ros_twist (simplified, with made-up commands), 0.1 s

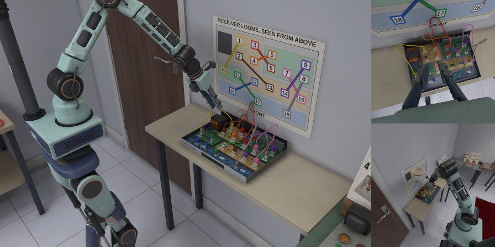R 554 -265 211, 42 -16 -89, 1 -98 18, 30. Base. Camera -383 -1221 991, 52 65 -55, 75 -65 -6

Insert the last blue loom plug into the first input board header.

twist: {linear: {x: 0.081, y: -0.128, z: -0.061}, angular: {x: -0.51, y: -0.16, z: -0.13}}
gripper: {position: 0.030}
cmd_vel: {linear: {x: 0.000, y: 0.000}, angular: {z: 0.00}}
